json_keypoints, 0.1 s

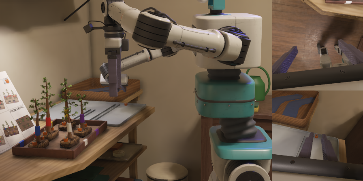R 461 -627 107, -15 -85 -50, -99 17 0, 25. L 408 165 272, 0 0 -100, 0 -100 0, 128. Base. Camera 260 1597 559, 6 -98 -20, -100 -5 -2
{"right": {"points": [479.4, -524.6, 167.5, 483.4, -630.7, 107.2, 439.1, -622.9, 107.4]}, "left": {"points": [407.8, 165.3, 391.6, 408.1, 91.2, 271.7, 407.9, 239.2, 271.6]}, "base": [0.0, 0.0, 0.000]}

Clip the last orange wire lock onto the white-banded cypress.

{"right": {"points": [480.0, -572.9, 159.6, 475.3, -678.9, 99.3, 431.7, -667.5, 99.4]}, "left": {"points": [407.9, 165.3, 391.3, 408.1, 91.3, 271.3, 407.9, 239.3, 271.3]}}
